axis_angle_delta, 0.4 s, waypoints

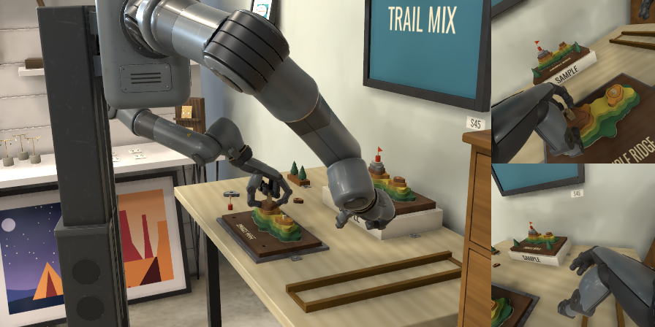R 461 -165 120, -16 65 -74, 97 24 0, 64, tips 17 6 124, 27 87 125, 6 87 125, -13 41 66. L 316 123 56, 2 -18 -98, -98 -18 1, 21, tips 17 -21 108, 26 -71 109, 6 -45 64, -13 -42 57. Base. Camera 111 -1261 566, 10 96 -27, 99 -11 -3

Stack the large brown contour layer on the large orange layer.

right position: 0.0 0.0 0.0; rotation: 0.09 -0.79 0.61 0.1; gripper: 6.4; thumb: 0.0 0.0 0.0; index: 0.0 0.0 0.0; middle: 0.0 0.0 0.0; ring: 0.0 0.0 0.0
left position: 0.0 0.0 0.1; gripper: 2.1; thumb: 0.0 0.1 0.0; index: 0.0 -0.1 0.1; middle: 0.0 0.0 0.0; ring: 0.0 0.1 0.0
base: 0.0 0.0 0.0
